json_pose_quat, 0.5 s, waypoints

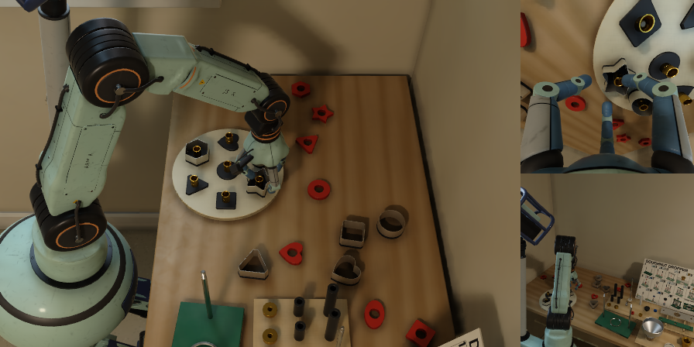R 339 171 868, 2 1 -100, -31 95 0, 50, tips 0 -34 145, 29 16 145, -28 16 145. Base. Camera 333 -651 1987, -1 60 -80, 100 1 0
{"arm": {"position": [0.339, 0.171, 0.868], "rotation": [0.009, -0.154, 0.988, 0.002], "gripper": 0.050, "thumb": [0.000, -0.034, 0.145], "index": [0.029, 0.016, 0.145], "middle": [-0.028, 0.016, 0.145]}, "base": [0.000, 0.000, 0.000]}

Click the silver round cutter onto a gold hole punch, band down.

{"arm": {"position": [0.524, 0.114, 0.877], "rotation": [0.006, -0.169, 0.986, -0.001], "gripper": 0.069, "thumb": [0.000, -0.043, 0.146], "index": [0.038, 0.021, 0.146], "middle": [-0.037, 0.021, 0.147]}}
